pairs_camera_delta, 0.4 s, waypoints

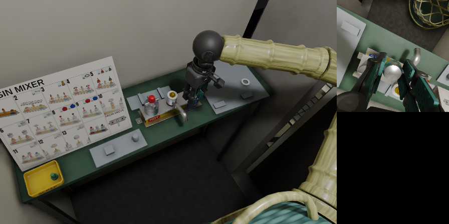R 90 -60 868, -9 54 84, -80 47 -39, 33. Base. Camera 832, 8 -54 -84

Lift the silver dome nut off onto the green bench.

position x=+18 y=+42 z=+48 rotation rx=-0.6 ry=+3.0 rz=+3.7 grip=-10 | base forward=+0 left=+0 turn_left=+0.0
